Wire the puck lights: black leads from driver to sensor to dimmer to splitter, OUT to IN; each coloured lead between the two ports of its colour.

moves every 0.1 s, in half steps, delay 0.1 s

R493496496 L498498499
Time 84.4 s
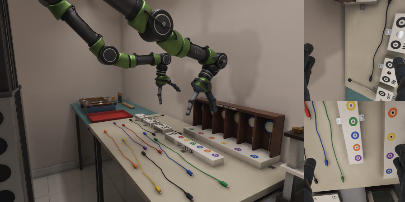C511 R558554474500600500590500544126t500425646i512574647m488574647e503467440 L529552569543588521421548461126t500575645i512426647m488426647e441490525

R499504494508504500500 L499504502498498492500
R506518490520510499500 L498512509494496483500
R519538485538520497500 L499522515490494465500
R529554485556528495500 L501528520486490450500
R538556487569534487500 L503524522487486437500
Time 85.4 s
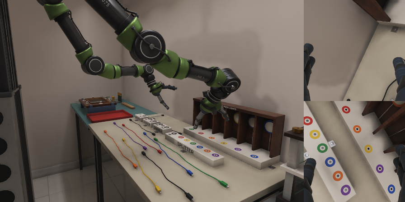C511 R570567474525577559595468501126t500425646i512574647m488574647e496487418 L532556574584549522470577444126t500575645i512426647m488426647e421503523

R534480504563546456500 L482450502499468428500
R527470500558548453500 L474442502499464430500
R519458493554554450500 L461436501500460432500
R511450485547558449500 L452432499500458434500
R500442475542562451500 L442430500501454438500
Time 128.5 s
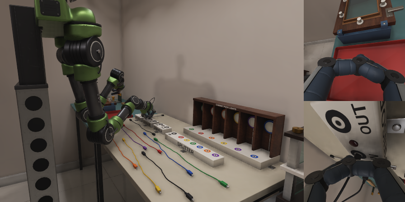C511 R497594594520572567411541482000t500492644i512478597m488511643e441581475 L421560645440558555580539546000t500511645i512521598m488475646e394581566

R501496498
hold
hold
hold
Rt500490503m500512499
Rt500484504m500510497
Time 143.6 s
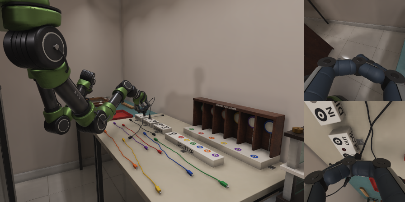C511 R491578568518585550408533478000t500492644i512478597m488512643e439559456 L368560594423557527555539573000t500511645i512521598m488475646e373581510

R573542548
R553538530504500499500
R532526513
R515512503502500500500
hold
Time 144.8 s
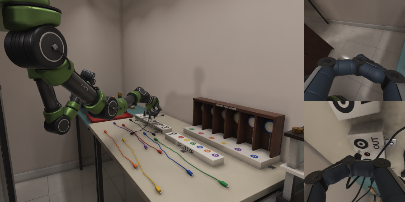C511 R506587579516582555407532479000t500492644i512478597m488512643e448548465 L368560594423557527555539574000t500511645i512521598m488475646e373581510

R501518496
R500518498
R500516498
R500514498
R499516496500498500500
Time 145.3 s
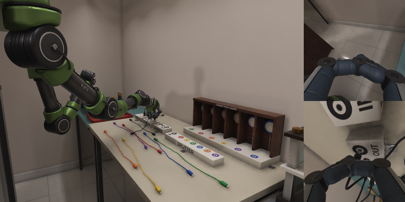C511 R506591579516581557408532479000t500492644i512478597m488512643e448548464 L368560594423557527555539574000t500511645i512521598m488475646e373581510

R501518496500484500500
R503520497500476500500
R501518496500490500500
R499518496500510500500
R499518496498504500500
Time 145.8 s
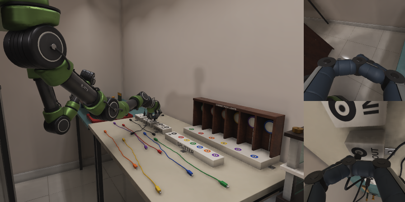C511 R506592579511580559410533472000t500492644i512478597m488512642e449549463 L367560593423557528555539574000t500511645i512521598m488475646e373581510

R501516498498488500500
R501516496498496500500
R499516494498514500500
R497516495498522500500
hold
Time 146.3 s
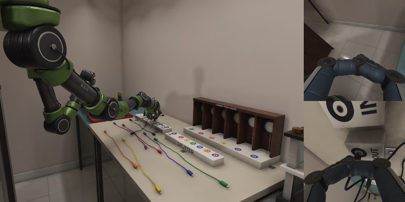C511 R506593579513580558409533475000t500492644i512478597m488512642e449549463 L367560593423557528555539574000t500511645i512521598m488475646e373581510

hold
hold
hold
R501516496496484499500
R503514495496474499500
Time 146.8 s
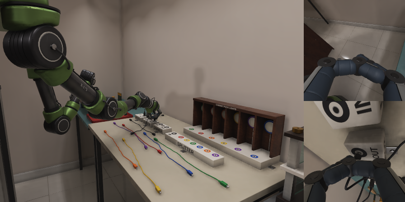C511 R506593579515580558408533479000t500492644i512478597m488512642e448548464 L367560593423557527555539574000t500511645i512521598m488475646e373581510

R501514496498488500500
R499514494498510500500
R499514494498504500500
R501514496498490500500
R501516496498496500500
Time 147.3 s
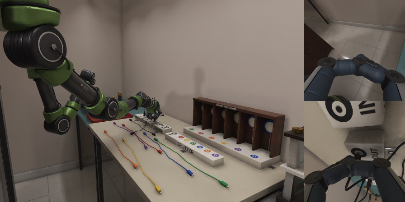C511 R506593579512580558409533474000t500492643i512478597m488512642e449549464 L367560593423557527555539574000t500511645i512521598m488475646e373581510

R499516494498514500500
R497514495498520499500
hold
hold
hold
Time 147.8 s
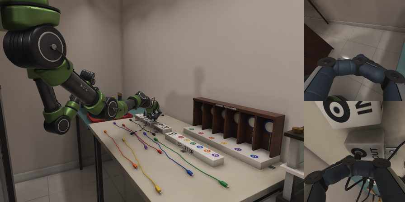C511 R506593579516580558408533479000t500492643i512478597m488512642e448548464 L367560593423558527555539574000t500511645i512521598m488475646e373581510

R499514496498502500500
hold
hold
hold
R501516496498484500500
R503516495498474500500
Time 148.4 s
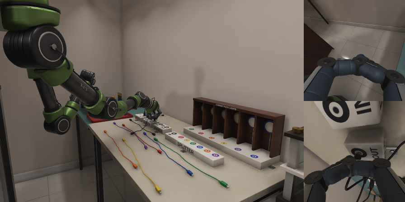C511 R506593579516580557408533479000t500492643i512478597m488512642e448548464 L367560593423557528555539574000t500511645i512521598m488475646e373581510

R501516496498488500500
R499516494498510500500
R499518496498504500500
R501518496498490500500
R501518496498496500500
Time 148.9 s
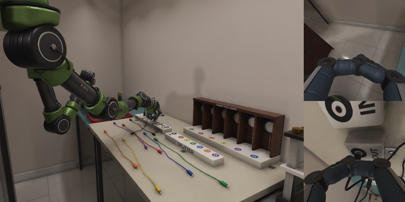C511 R506593580512580558409533474000t500492643i512478597m488512642e449549463 L367560593423558528555539574000t500511645i512521598m488475646e373581510

R499518494498514500500
R497518495498520500500
hold
hold
hold
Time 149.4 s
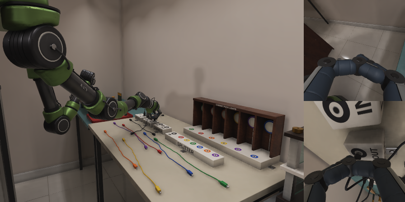C511 R506593579515580558408533479000t500492643i512478597m488512642e448548464 L367560593423558527555539574000t500511645i512521598m488475646e373581510

hold
R501518496496486501500
R501512498496476499500
R501510496498490500500
R499510496498510500500
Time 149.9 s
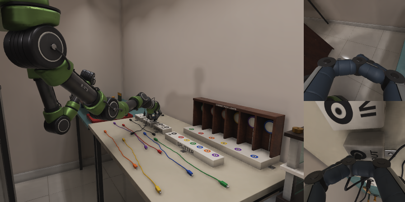C511 R506594579511581558410533472000t500492643i512478597m488512642e449549463 L368560593423557528555539574000t500511645i512521598m488475646e374581510

R499510496498504500500
R501512496498488499500
R499512496500496500500
R497512497500514500500
R497512497500520500500
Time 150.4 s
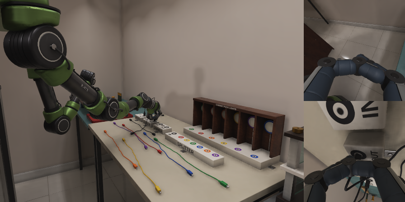C511 R506594579511580558410533472000t500492643i512478597m488512642e449549463 L367560593423557527555539574000t500511645i512521598m488475646e373581510

hold
hold
hold
R499510496498502500500
hold
hold
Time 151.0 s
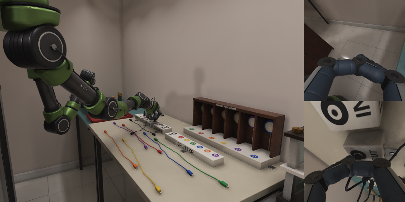C511 R506594579516580558408533479000t500492643i512478597m488512642e448548464 L367560593423557527555539574000t500511645i512521598m488475646e373581510

hold
R499514496
R499516496
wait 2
R499506496
R499498496
R499496496
hold
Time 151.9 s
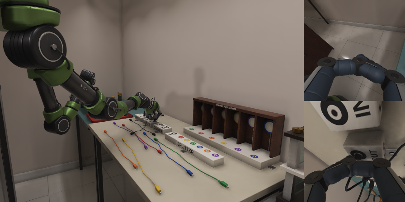C511 R506594579516580557408533479000t500492643i512478597m488512642e448548464 L367560593423557527555539574000t500511645i512521598m488475646e373581510

hold
hold
Rt500494504m500512499
Rt500491505m500510497
Rt500489506m500510497
Rt500493503m500514499
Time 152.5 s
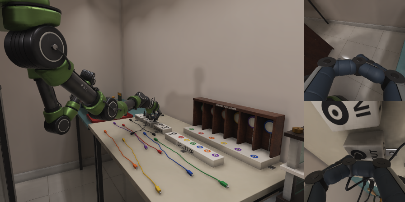C511 R506594579516581557408533479000t500489646i512478597m488517641e448549464 L368560594423557527555539574000t500511645i512521598m488475646e373581510

Rt500502499m500507504
Rt500506497m500501505
Rt500506497m500496504
Rm500497503
hold
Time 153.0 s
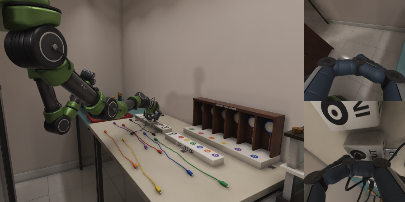C511 R506594579516581557408533479000t500487647i512478597m488526644e448549464 L368560594423557527555539574000t500511645i512521598m488475646e373581510

Rm500500502
hold
hold
R499482478
R495462454
R489436422
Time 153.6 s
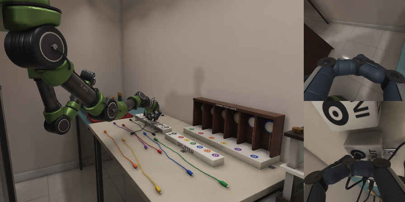C511 R506592578516581557408533479000t500489646i512478597m488525647e447549463 L368560594423557527555539573000t500511645i512521598m488475646e373581510

R482418399497500497500
R477412382488502493500
R477418374476504487500
R484432368467506481500
R492446364460508479500
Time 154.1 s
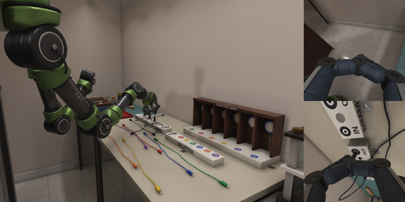C511 R503576556521584550409536478000t500489646i512478597m488525647e443563450 L367560593423557527555539574000t500511645i512521598m488475646e373581510

R501460360456510480500
R507470358452510481500
R513480359449508484500
R515484360445506487500
R516486364442506489500
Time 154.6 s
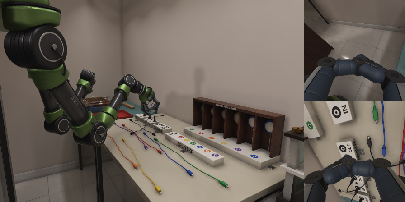C511 R504569526536591520413540471000t500489646i512478597m488525647e439569442 L368560593423557527555539574000t500511645i512521598m488475646e373581510

R516488364440506492500
R516488364441504496500
R518488364440502500500
R518488364441498504500
R518488364442496506500
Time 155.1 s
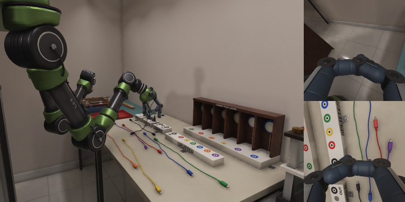C511 R508567497539590480414529458000t500489646i512478597m488525647e439572437 L368560594423557527555539574000t500511645i512521598m488475646e373581510

R518488364443494510500
R518490362443494512500
R518488362446492515500
R517490360448488517500
R519488357453486518500
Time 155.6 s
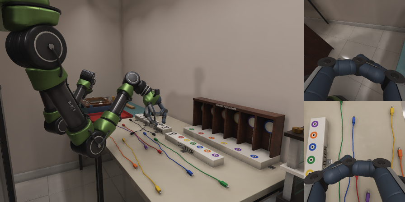C511 R512565467535578448415502447000t500489646i512478597m488525647e440574430 L368560594423557527555539574000t500511645i512521598m488475646e373581510

R518490356455486519500
R518488354460484520500
R517488352462484522500
R517488352466482521500
R517488352471484517500
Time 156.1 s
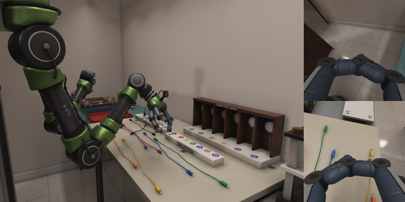C511 R516562436532563430424473441000t500489646i512478597m488525647e440578419 L368560593423557527555539574000t500511645i512521598m488475646e373581510

R516488362480488511500
R513490377489494507500
R509492403
R507494428498500500500
R504496458
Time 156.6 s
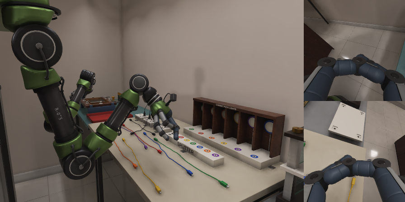C511 R519560408532558425431461440000t500489646i512478597m488525647e437581407 L368560593423557527555539574000t500511645i512521598m488475646e373581510

R501496479
hold
hold
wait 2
B500507500
B500518500
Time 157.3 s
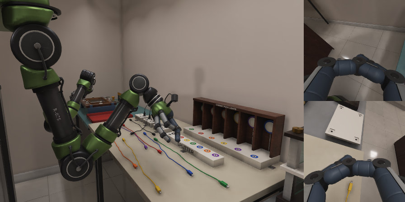C511 R520559406532557425430461440000t500489646i512478597m488525647e436581406 L368560593423557527555539574000t500511645i512521598m488475646e373581510

R497498503 B499531500
B499542500
B498552500
B498558500
B498561500
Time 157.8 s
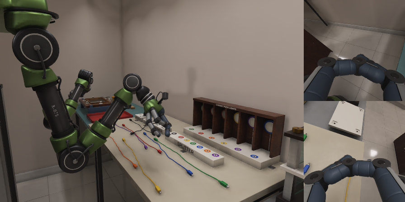C511 R511560421532557425430461440000t500489646i512478597m488525647e427581422 L358560609423557528555539574000t500511645i512521598m488475646e364581525

B499561500
B499558500
B499553500
B499546500
B499536500
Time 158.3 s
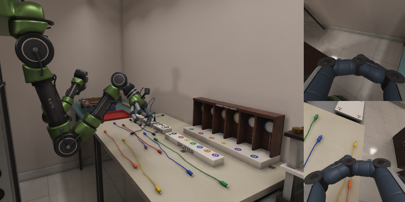C511 R494559450532557425430460440000t500489646i512478597m488525647e410581450 L341560637423558527555539573000t500511645i512521598m488475646e347581553

B499524500
B500511500
hold
hold
hold
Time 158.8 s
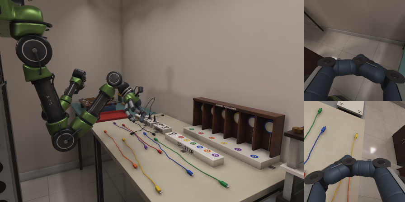C511 R488559459532557425430461440000t500489646i512478597m488525647e404581459 L336560647423558527555539574000t500511645i512521598m488475646e342581563

hold
hold
hold
hold
hold
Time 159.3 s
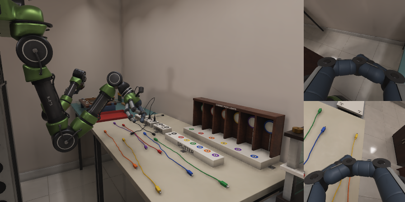C511 R488559459532557425430461440000t500489646i512478597m488525647e404581459 L336560647423557527555539573000t500511645i512521598m488475646e342581563

R503504520500496502500
R506508550504494501500
R513514587514502499500
R517518613526514496500
R520520625535528493500
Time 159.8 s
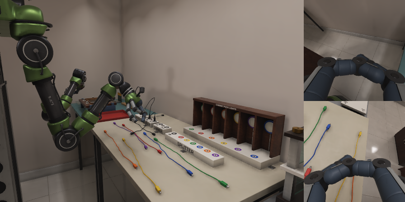C511 R489561466533559427431462438000t500489646i512478597m488525647e406580462 L336560646423557528555539574000t500511645i512521598m488475646e342581563

R520518625542536494500
R519518619544542493500
R519516613544544493500
R518516609541548492500
R518516609541550492500
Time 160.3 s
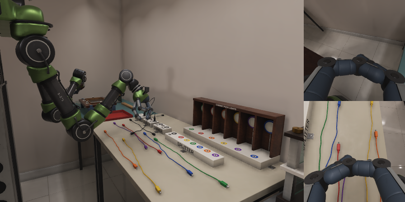C511 R493566492519577439415481450000t500489646i512478597m488525647e417575475 L336560646423557528555539573000t500511645i512521598m488475646e342581563

R518518609539550492500
R519522611538550495500
R519534611533552498500
R516550609525552502500
R513576594512550507500
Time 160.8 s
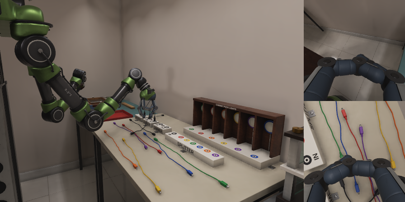C511 R497571517503591458402494482000t500489646i512478597m488525647e426566487 L336560646423557528555539573000t500511645i512521598m488475646e342581563

R509598570497544515500
R506598540479532526500
R502582518465518535500
R501554504462506538500
R500530498463502536500
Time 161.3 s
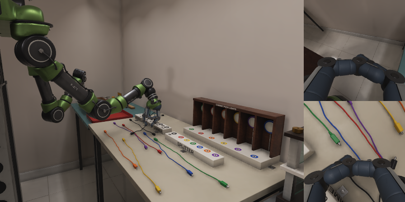C511 R499589531478587455402482511000t500489646i512478597m488525647e434555497 L336560646423557528555539573000t500511645i512521598m488475646e342581563

R497516497470500530500
R497508495477500524500
hold
hold
hold
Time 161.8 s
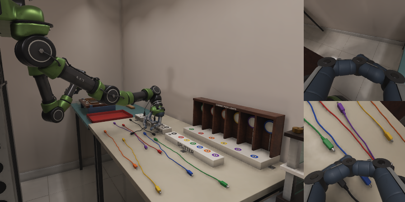C511 R498593531461569438408464518000t500489646i512478597m488525647e443539507 L336560647423557527555539573000t500511645i512521598m488475646e342581563

hold
hold
R500496498508500492500
R497492497518500481500
R497486495531500468500
R494478493541500459500
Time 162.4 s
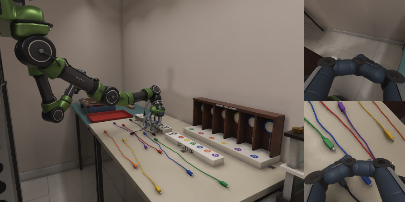C511 R498593531464572441407467517000t500489646i512478597m488525647e442543505 L336560647423557527555539573000t500511645i512521598m488475646e342581563

R492452485548500453500
R490420478550500451500
R487396456540490459500
R485388432522474470500
R484404407500460482500
